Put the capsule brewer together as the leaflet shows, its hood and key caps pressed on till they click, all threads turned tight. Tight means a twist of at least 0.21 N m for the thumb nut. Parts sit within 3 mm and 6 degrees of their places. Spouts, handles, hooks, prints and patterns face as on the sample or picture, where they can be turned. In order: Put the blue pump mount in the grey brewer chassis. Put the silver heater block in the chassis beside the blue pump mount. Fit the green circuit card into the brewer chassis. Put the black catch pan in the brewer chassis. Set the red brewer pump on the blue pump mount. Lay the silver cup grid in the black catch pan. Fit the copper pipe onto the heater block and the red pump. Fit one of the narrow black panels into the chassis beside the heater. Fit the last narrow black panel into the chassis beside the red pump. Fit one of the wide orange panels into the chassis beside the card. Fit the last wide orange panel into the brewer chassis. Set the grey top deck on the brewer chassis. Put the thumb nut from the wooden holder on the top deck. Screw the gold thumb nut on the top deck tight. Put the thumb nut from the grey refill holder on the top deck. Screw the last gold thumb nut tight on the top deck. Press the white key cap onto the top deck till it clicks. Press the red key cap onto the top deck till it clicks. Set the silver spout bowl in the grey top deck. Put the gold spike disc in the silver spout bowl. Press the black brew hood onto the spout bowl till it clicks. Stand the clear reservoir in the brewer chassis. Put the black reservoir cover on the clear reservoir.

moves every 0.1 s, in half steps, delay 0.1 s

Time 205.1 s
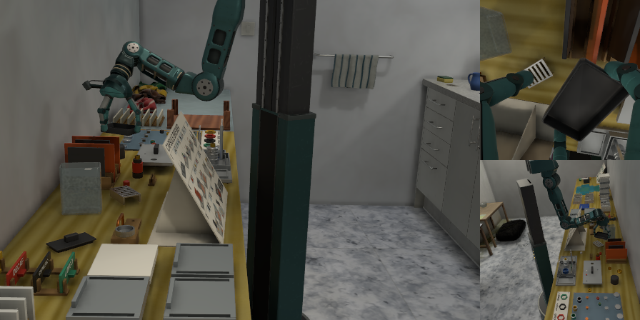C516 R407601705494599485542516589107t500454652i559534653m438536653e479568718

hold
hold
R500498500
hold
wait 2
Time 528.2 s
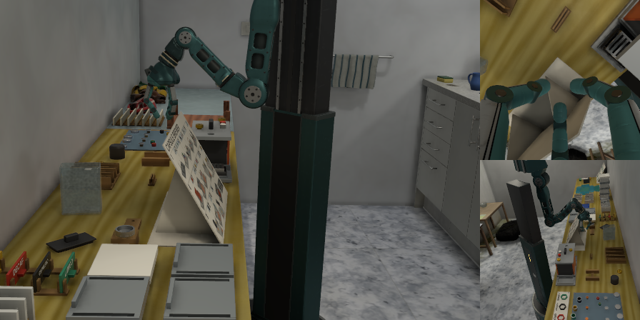C516 R446589703503600498598498520030t500477652i520512652m480512653e516570702

R475514395498464501500t500484500i514508500m486508500
R477514396499464503500
R479514395497464503500
R481516395498466501500
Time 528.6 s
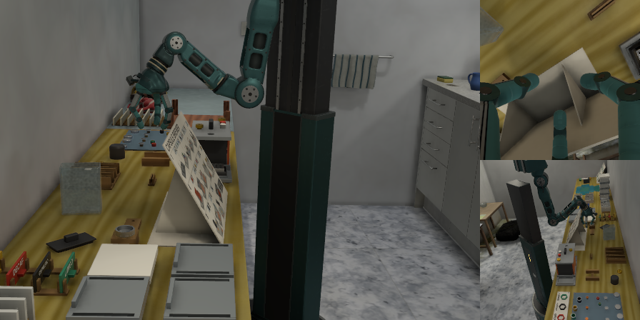C516 R441592680503600499589498546061t500461652i533519652m467519653e511569700

R481516395498466501500
R483516394498466501500
R487516395498466501500
R489516394498468501500
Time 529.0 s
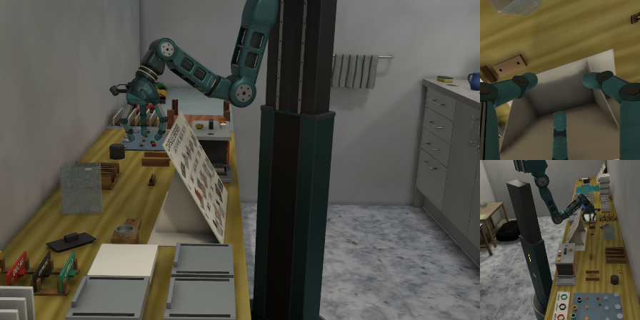C516 R437596658503600500574498567064t500460652i535520652m465520653e503568695

R491516394498468501500
R493516393498466501500
R494518395498466501500
R494518395498468501500
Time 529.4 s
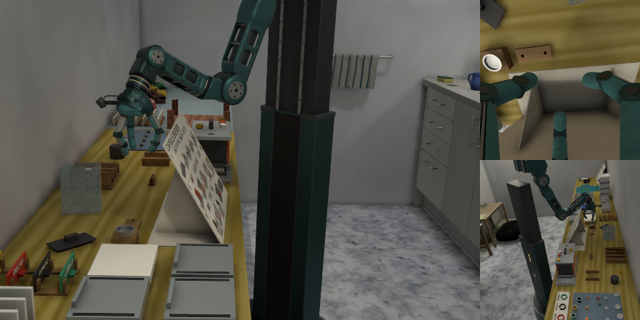C516 R436599635503600501555498583064t500460652i535520652m465520653e496564686

R496518394497468503500
R498520396497468503500
R499522398499468503500
R499526399498468501500
